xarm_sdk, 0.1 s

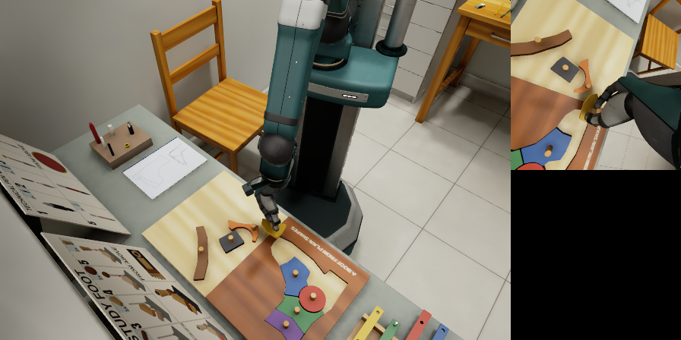R 520 31 75, 38 46 -81, -53 -61 -59, 0, tips 18 39 124, 18 61 108, 6 43 74. Base. Camera 975 164 814, -61 -25 -75, -38 93 0
arm.set_servo_cartesian([520.4, 30.5, 75.2, -143.6, 0.7, -40.3])
arm.set_gripper_position(0)
arm.move_thumb(18.1, 39.2, 124.3)
arm.move_index(18.3, 60.6, 108.2)
arm.move_middle(6.2, 43.3, 74.4)
base.move(0.0, 0.0, 0.0)

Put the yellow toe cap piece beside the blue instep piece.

arm.set_servo_cartesian([534.7, 44.7, 75.1, -143.6, 0.7, -48.8])
arm.move_thumb(18.6, 43.1, 123.1)
arm.move_index(18.5, 59.1, 107.6)
arm.move_middle(6.2, 43.5, 74.9)
